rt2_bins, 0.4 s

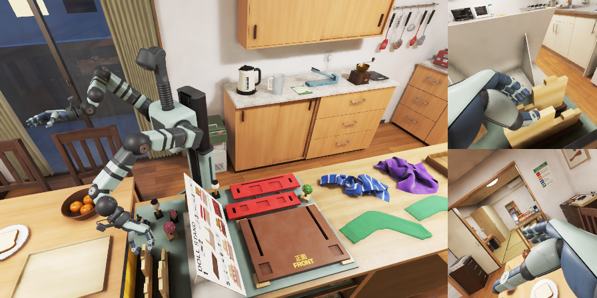R 586 -137 458, 87 49 -8, 49 -87 8, 81, tips 13 -10 103, 18 89 104, 3 90 105, -11 90 102. L 515 492 176, 32 58 -75, 87 -49 -1, 27, tips 13 -20 104, 18 -59 106, 3 -60 105, -10 -60 102. Base. Camera 570 1002 942, -53 -59 -62, -73 69 -3

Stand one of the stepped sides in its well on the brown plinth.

0 128 128 128 128 128 128 0 128 128 128 128 128 128 128 128 128 128 128 128 135 136 105 127 126 126 167 128 128 128 128 128 128 128 128 128 128 128 128 128 128 128
